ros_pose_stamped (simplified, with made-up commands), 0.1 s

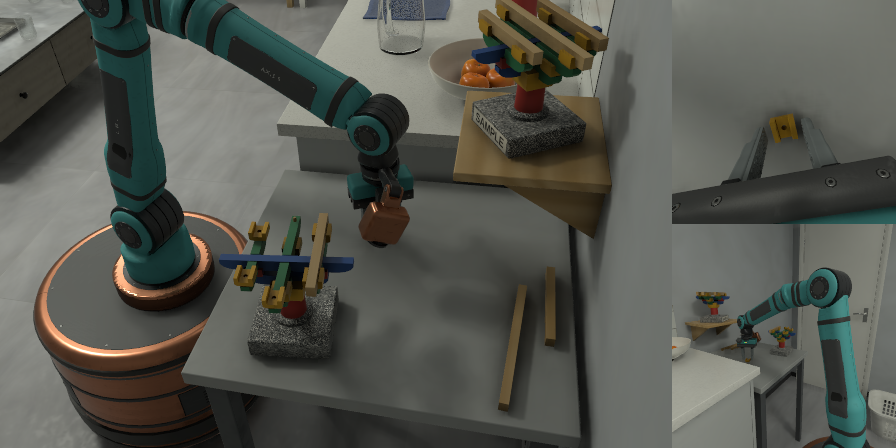R 665 -221 27, 0 0 -100, 93 36 0, 42. Base. Camera 762 -1138 805, -15 76 -64, 99 14 -7
pose: {position: {x: 0.6652, y: -0.2209, z: 0.0271}, orientation: {x: 0.568, y: 0.823, z: 0.001, w: 0.001}}
gripper: {position: 0.0423}
base: {forward: 0.0000, left: 0.0000, turn_left: 0.000}

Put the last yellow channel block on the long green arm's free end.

pose: {position: {x: 0.6656, y: -0.2208, z: 0.0154}, orientation: {x: 0.568, y: 0.823, z: 0.001, w: 0.002}}
